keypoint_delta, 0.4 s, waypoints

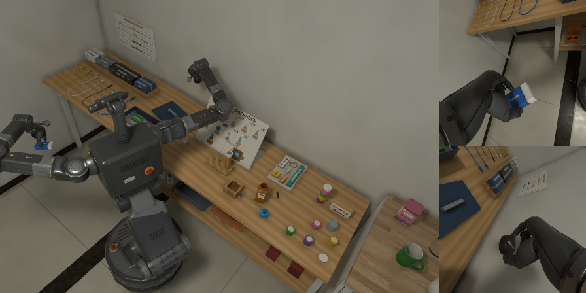R -54 1171 1690, 31 88 35, -74 0 67, 28, tips 15 17 124, 15 75 126, 6 45 63, -10 43 56, -22 41 51. L -882 1344 1227, 4 97 -25, 13 -25 -96, 28, tips 15 -17 124, 15 -75 125, 6 -45 63, -10 -43 56, -22 -42 51. Base. Camera 1482, 6 72 69, 100 -8 0

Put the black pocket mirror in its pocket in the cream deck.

R503494498488501509512501488t501518497i502482497m500500500r500500500l501499501 L500500500498503515502495486t501482497i501517497r500501500l500500500 B500500500
